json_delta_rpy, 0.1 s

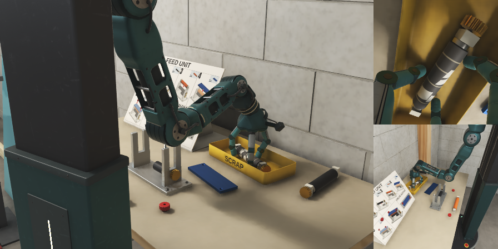R 501 -113 25, 0 1 -100, -82 57 0, 79, tips 0 -28 153, 50 29 153, -49 29 153. Base. Camera -607 -604 552, 79 52 -33, 55 -84 0

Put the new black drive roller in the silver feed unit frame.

{"arm": {"position": {"x": 0.0, "y": 0.0, "z": 6.0}, "grip": 0.54}}
